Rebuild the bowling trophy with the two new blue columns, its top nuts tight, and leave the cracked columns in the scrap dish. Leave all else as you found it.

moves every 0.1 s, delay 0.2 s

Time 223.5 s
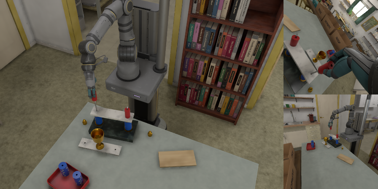C547 R445724466500600500503500400019t512523604i518555605m503554605e478661559

R499506499
R500506499t501513497i500489497
hold
hold
R499501500
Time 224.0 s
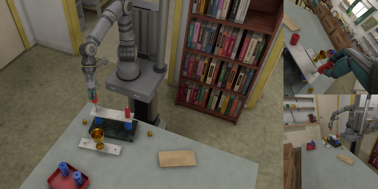C547 R445727466500600499503499400019t512522604i518554605m503554605e478661559

hold
hold
R499501500
R500504499
R500510499
R499516499
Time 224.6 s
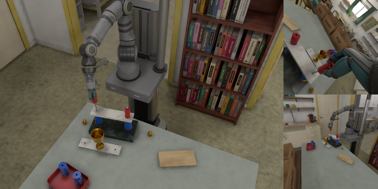C547 R445727466500600499503499400019t512522605i519554605m503554605e478661559

R499523500
R499528500
R499530500
R499530499
R499524500
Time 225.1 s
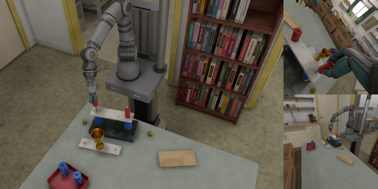C547 R445735466500600499503499400019t512522605i519554605m503554605e477661556

R499517500
R499509500
hold
Rt503514496
hold
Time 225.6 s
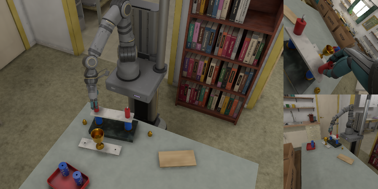C547 R445745466500600499503499400019t512522605i519554605m503554605e477660551

hold
R500500500t501507498i499495498m500498499
Rt499500500i500499500m500500501
Rt499499500i500501500m500501500
R499498500t499499500i500502500m500502500
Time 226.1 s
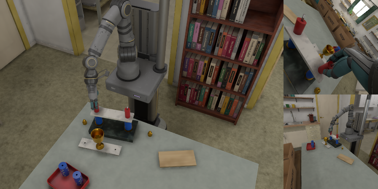C547 R445745466500600499503499400019t513522604i518554606m503554605e476660551

R499491500t500498500i500502500m500503500
R499481499t500497500i500503500m500503500
R500467499t500492500i500509500m500509500
R500458499t501488500i500514500m500513500
R500460494500502500500t501485500i500517500m500517500
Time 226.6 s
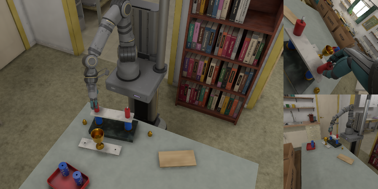C547 R445742466500600499503499400025t512519605i518557606m503557605e477660553

R500470488500503500500t501483500i499518500m501518500
R502487476500506500500t500486500i499514500m501515500
R503502466500508500500
R505516454501510500500i500503499
R505524447501512500500
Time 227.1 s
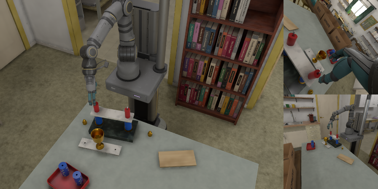C547 R445728463500600499499499400069t513499605i518580606m503579606e478661556

R505529444500513500500
R505532447500513500500
R505537457500511500500
R503540469500508500500
R501536482
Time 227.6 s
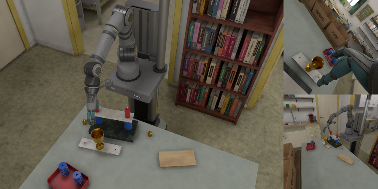C547 R448738441500600500482500402076t512495605i518583605m504583606e479662533

R500528492
R500516498
R499507500
hold
hold
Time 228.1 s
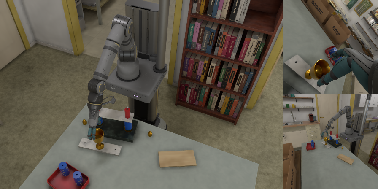C547 R449752432500600501475501403076t512495605i518583605m504583606e479666521

hold
R500504501
R501510502
R501516502
R501518501
R500517500
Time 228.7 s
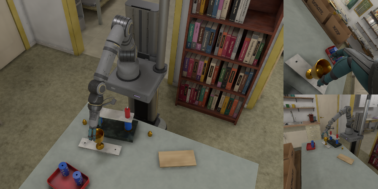C547 R449754433500600500475500403076t512495605i518583605m504583606e479666520

R499514500
R499509500499500500500
hold
hold
hold
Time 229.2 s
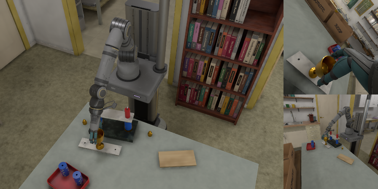C547 R449760433500600500475500403076t512495605i518583605m504583606e477668518

Rt500502500i500496501m500498500
Rt500504500i500494501m500496500
Ri500494500m500496500
Rt500503500m500496500
Rt500503500i500497500m500495500
Rt500503500i500496500
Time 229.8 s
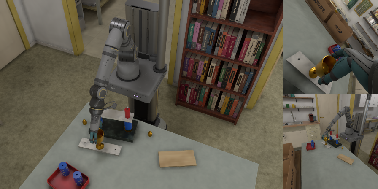C547 R449761433500600500475500403068t512498605i518578606m504580605e477668518

Rt500503500i500495500m500495500
Rt500503500m500495500
Ri500496500m500495500
Rt500503500i500501500m500495500
Ri500501500m500495500
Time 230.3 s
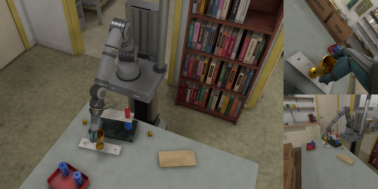C547 R449761433500600500475500403058t513503605i518573605m504574606e477668518

Rt500505500i500495500m500498499
Rt501521498i500484498m500493498
Rt502536493i499475496m500488497
R499498500t503540491i499475495m500486497
R499491500t503541489i499473494m500484497
R499481500i500472493m500483496
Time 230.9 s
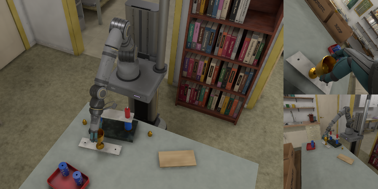C547 R449761433500600500475500403052t513506605i518570605m504570605e477668518

R500465501
R500451502
R502439504
R503434508
R507434514
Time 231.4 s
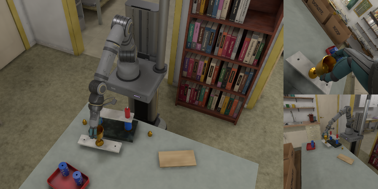C547 R449751433500600500475500403051t513506605i519569605m504570605e479665522

R510436521
R514440527501499500500
R517443533
R520448538
R521452541
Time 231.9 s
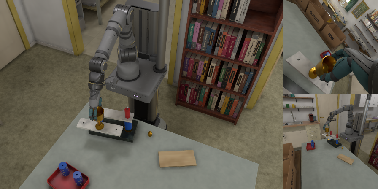C547 R453724439500600499475499403051t513507605i519569605m504570605e480661539

R521457540e490504546
R519465536
R516480527500499500500
R511497519
R506510510
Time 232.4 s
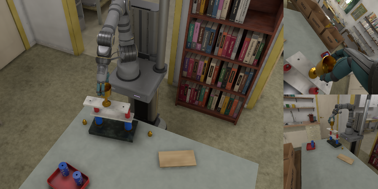C547 R462703456500600500476500403051t513507605i519569605m504570605e476661560

R502516505
R501512501
hold
hold
R499499500
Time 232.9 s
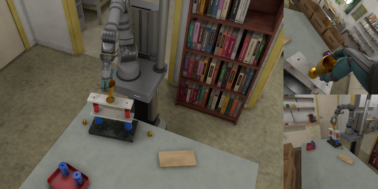C547 R465706462500600500476500403051t513507605i519569605m504570605e475663566

hold
R499499500
R499500499
R499502498
R499504499
R499505499
R499505500500501500500
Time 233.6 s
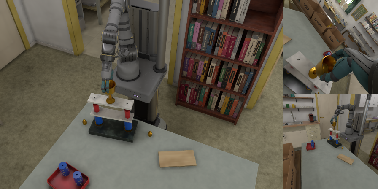C547 R465707461500600500476500403051t513507605i519569605m504570605e475663566

R499505500
hold
hold
R499499500
hold
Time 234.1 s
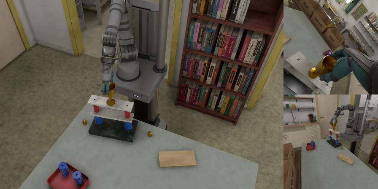C547 R465710461500600500476500403051t513507605i519569605m504570605e476663566

hold
R497500503498499499500
R496501505496499498500
R496503505
R497504503498500498500
R499506501
R499506500
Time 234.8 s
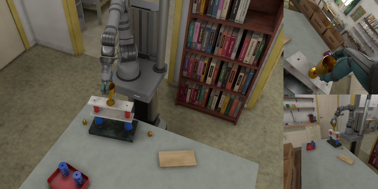C547 R464711462501600496476497403051t513507605i519570605m504570605e475663568

R501507497503500501500
R503506494504500503500
R503504494504500502500
hold
R500499500501500500500
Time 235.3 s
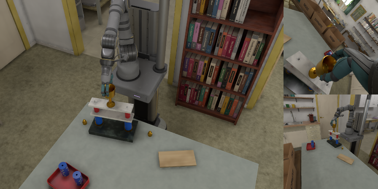C547 R464714462501600498476498403051t513507605i519570605m504570605e475663567

hold
hold
R499500500t503531494i498478496m501487498
Rt501511500i499493500m500496500
Rt500499500i500501500m500501500
Rt500499500i501501500
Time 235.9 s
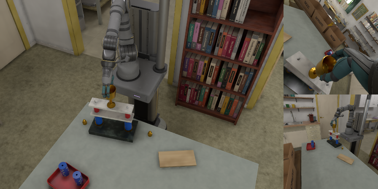C547 R465715461500600500476500403051t513506605i518570605m504570605e476663565

Rt500499500i501502500m500502500
Rt500499500i500502500m500502500
Rt500495500i500505500m500506500
Rt500491499i500510500m500510500
Rt500491500i499510500m500511500
Rt500495500m500506500
